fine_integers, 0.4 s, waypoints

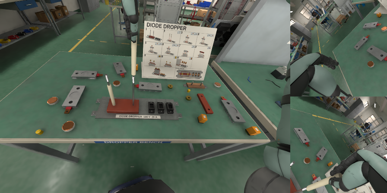R 490 -80 313, 7 -6 -100, 100 -1 7, 5, tips 13 29 104, 19 43 106, 5 49 106. L 467 373 323, 0 0 -100, -98 20 0, 81, tips 13 10 103, 18 -89 104, 3 -90 105. Base. Camera 236 -26 395, 60 -26 -76, -29 -95 9
48978,-7963,31343,21663,21488,89,458,1267,2882,10445,1950,4306,10584,488,4894,10634,46676,37287,32253,-19838,24340,-29,8060,1273,1031,10332,1781,-8903,10426,343,-8952,10525,0,0,0

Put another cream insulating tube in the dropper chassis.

48977,-7884,30486,21490,21316,84,0,1347,3611,10202,1996,4342,10508,480,4513,10479,46657,37287,32264,-19830,24332,-17,8060,1272,1031,10332,1781,-8903,10426,343,-8952,10525,0,0,0
